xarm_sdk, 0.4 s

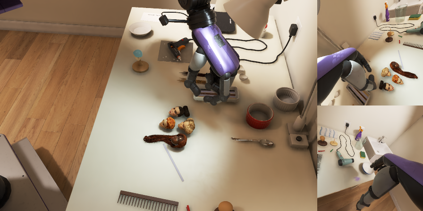R 657 86 1011, 0 0 -100, 100 0 0, 168, tips 26 -19 216, 37 182 218, 7 183 219, -22 184 213, -49 181 180. L 534 767 860, -5 -22 -97, -97 -20 10, 3, tips 30 -61 195, 31 -104 198, 11 -76 130, -17 -70 115, -37 -69 104. Camera 1019 186 1614, -53 43 -73, 63 78 0
right.set_servo_cartesian([657.1, 86.3, 1011.3, -179.9, 0.1, 90.0])
right.set_gripper_position(850)
right.move_thumb(26.2, -18.5, 216.2)
right.move_index(36.9, 182.4, 218.3)
right.move_middle(6.9, 183.2, 219.3)
right.move_ring(-21.9, 183.9, 212.8)
right.move_little(-49.1, 180.8, 180.0)
left.set_servo_cartesian([533.8, 766.5, 860.0, 174.2, -11.6, -76.9])
left.set_gripper_position(15)
left.move_thumb(29.6, -60.8, 195.5)
left.move_index(31.0, -103.7, 198.2)
left.move_middle(11.2, -76.0, 130.2)
left.move_ring(-17.3, -70.3, 115.4)
left.move_little(-37.3, -68.5, 104.3)

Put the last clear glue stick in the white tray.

right.set_servo_cartesian([657.2, 86.1, 1010.8, -180.0, 0.0, 90.0])
right.move_index(36.9, 182.3, 218.3)
right.move_middle(6.9, 183.1, 219.3)
right.move_ring(-22.0, 183.8, 212.8)
right.move_little(-49.1, 180.7, 180.0)
left.set_servo_cartesian([563.9, 708.8, 858.4, 174.7, -8.6, -62.3])
left.move_thumb(29.7, -60.6, 195.4)
left.move_index(30.9, -103.7, 198.1)
left.move_middle(11.1, -76.0, 130.4)
left.move_ring(-17.3, -70.3, 115.6)
left.move_little(-36.8, -68.7, 103.8)
